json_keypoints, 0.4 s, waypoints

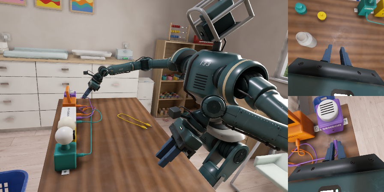R 593 -503 42, 56 1 -83, 0 -100 0, 11. L 411 327 136, 56 -12 -82, -22 -98 0, 26. Base. Camera 641 738 476, -33 -89 -32, -94 32 9
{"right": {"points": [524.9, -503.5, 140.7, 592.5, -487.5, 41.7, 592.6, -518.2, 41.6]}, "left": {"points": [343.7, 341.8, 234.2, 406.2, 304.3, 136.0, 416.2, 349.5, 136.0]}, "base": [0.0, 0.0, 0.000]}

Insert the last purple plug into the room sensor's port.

{"right": {"points": [529.8, -503.2, 138.8, 597.8, -493.1, 39.9, 597.8, -513.1, 39.9]}, "left": {"points": [343.7, 341.8, 234.3, 406.1, 304.3, 136.1, 416.1, 349.5, 136.1]}, "base": [0.2, 0.0, 0.000]}
